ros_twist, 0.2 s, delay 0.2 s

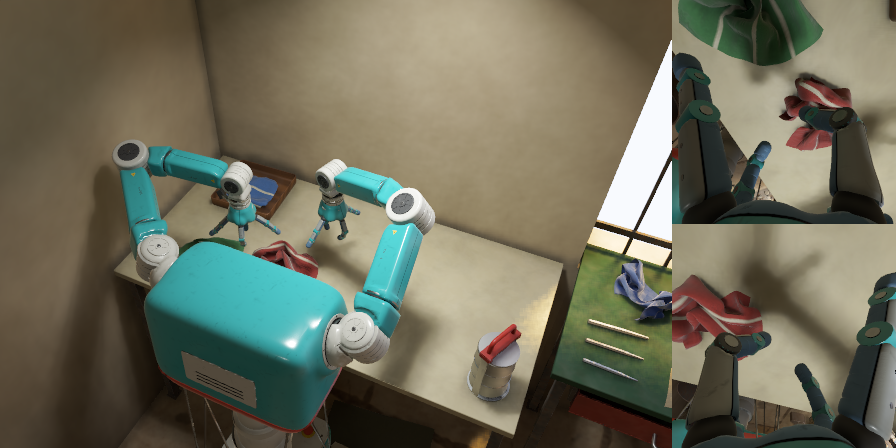R 462 -10 154, 0 -1 -100, -38 -92 1, 40, tips 0 -27 123, 97 0 108, 0 26 123, -94 0 110. L 338 214 157, -1 0 -100, 90 44 -1, 46, tips 0 29 123, 93 0 111, 0 -30 123, -96 0 108. Base. Camera -684 -557 1460, 64 30 -71, 43 -90 0

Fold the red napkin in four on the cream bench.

right_twist: {linear: {x: 0.002, y: 0.088, z: -0.053}, angular: {x: 0.00, y: 0.01, z: 0.66}}
right_gripper: {position: 0.040}
right_thumb: {thumb_x: 0.000, thumb_y: 0.000, thumb_z: 0.000}
right_index: {index_x: 0.000, index_y: 0.000, index_z: 0.000}
right_middle: {middle_x: 0.000, middle_y: 0.000, middle_z: 0.000}
right_ring: {ring_x: 0.000, ring_y: 0.000, ring_z: 0.000}
left_twist: {linear: {x: -0.019, y: 0.030, z: -0.018}, angular: {x: 0.00, y: 0.00, z: 0.31}}
left_gripper: {position: 0.046}
left_thumb: {thumb_x: 0.000, thumb_y: 0.000, thumb_z: 0.000}
left_index: {index_x: 0.000, index_y: 0.000, index_z: 0.000}
left_middle: {middle_x: 0.000, middle_y: 0.000, middle_z: 0.000}
left_ring: {ring_x: 0.000, ring_y: 0.000, ring_z: 0.000}
cmd_vel: {linear: {x: 0.000, y: 0.000}, angular: {z: 0.00}}
